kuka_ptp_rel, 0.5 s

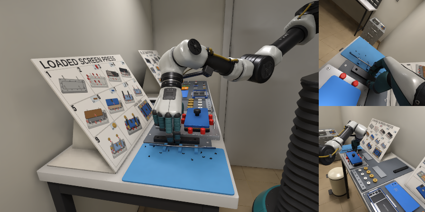R joints 60 9 54 33 -83 -47, 685 -237 14, 0 0 -100, 72 70 0, 15, tips 15 31 124, 23 61 125, 7 62 125, -10 41 58, -21 40 53. Torso joints 273. Base. Camera 935 93 240, -50 -81 -31, -84 54 -6

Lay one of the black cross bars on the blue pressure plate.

PTP_REL {A1 -3.27, A2 1.95, A3 17.86, A4 1.95, A5 -12.38, A6 7.74}
GRIP(0.1)
SET_ring({ring_x 0.1, ring_y 1.0, ring_z -1.2})
SET_little({little_x -0.5, little_y 1.0, little_z -1.1})
